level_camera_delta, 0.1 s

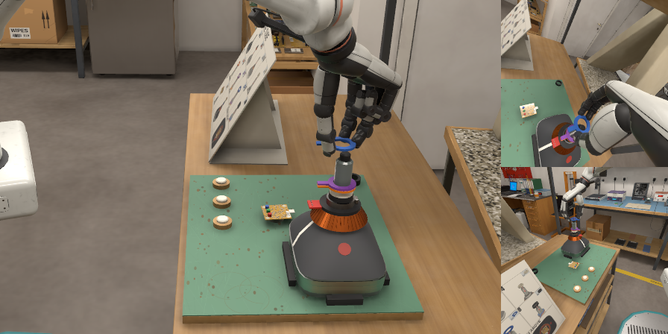R 163 451 972, -2 100 1, 69 0 72, 37, tips 21 37 176, 34 95 178, 8 96 178, -14 61 79, -31 60 72. Base. Camera 720, 1 46 89, 100 -3 0

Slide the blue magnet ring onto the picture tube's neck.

R508506493499501499485t503532490i498484496m500485494r500500500l501500500
